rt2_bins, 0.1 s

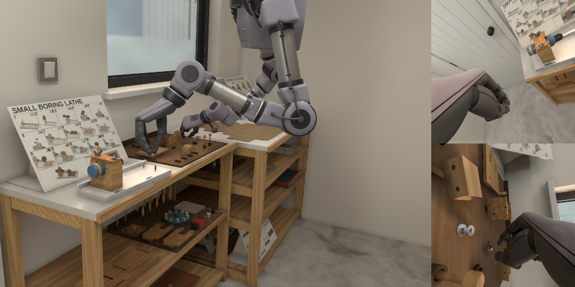R 254 -511 56, 19 -64 -74, 98 17 10, 4, tips 15 33 125, 22 59 126, 5 43 74, -11 40 66, -27 38 60. L 345 322 213, -3 16 -99, -100 5 4, 0, tips 15 -41 124, 21 -51 125, 5 -50 125, -11 -51 122, -29 -52 109. Base. Camera 252 1329 493, -7 -97 -25, -100 6 4

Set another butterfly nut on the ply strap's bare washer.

0 129 127 120 128 130 130 245 128 128 128 128 128 128 128 128 128 128 128 128 128 128 128 128 128 128 128 128 128 255 128 128 128 128 128 128 128 128 128 128 128 128 128 128 128 128 128 128
